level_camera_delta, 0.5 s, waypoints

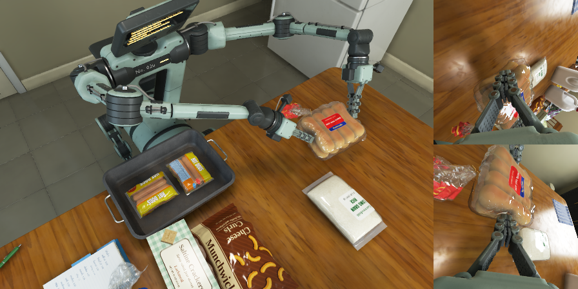R 299 761 602, 79 60 11, 43 -42 -80, 0. L 467 750 700, 6 83 -55, 39 -53 -75, 0. Camera 881, 0 80 60, 100 -1 0

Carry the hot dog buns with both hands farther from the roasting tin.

R518544533501499498500 L514545528498498504500
